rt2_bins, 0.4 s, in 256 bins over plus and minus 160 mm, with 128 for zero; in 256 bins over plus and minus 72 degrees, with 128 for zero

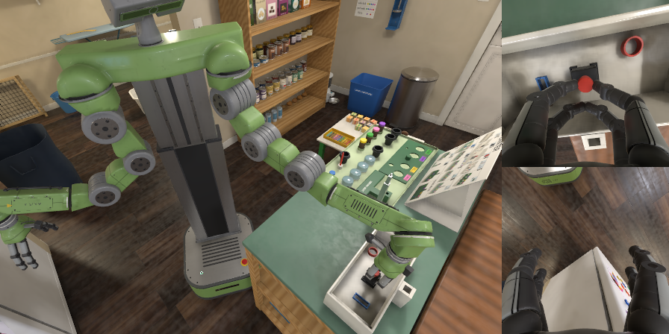R 189 -583 106, 0 0 -100, 100 -10 0, 126, tips 18 -74 147, 18 74 147, -18 74 147, -18 -74 147. L 565 531 63, 0 0 -100, -34 94 0, 17, tips 18 16 146, 18 -17 146, -18 -5 142, -18 6 142. Base. Camera 787 127 853, -72 11 -69, 22 97 -8

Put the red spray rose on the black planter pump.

0 128 128 128 128 128 128 0 128 128 128 128 128 128 128 128 128 128 128 128 128 128 123 128 128 128 249 128 128 128 128 128 128 128 128 128 128 128 128 128 128 128
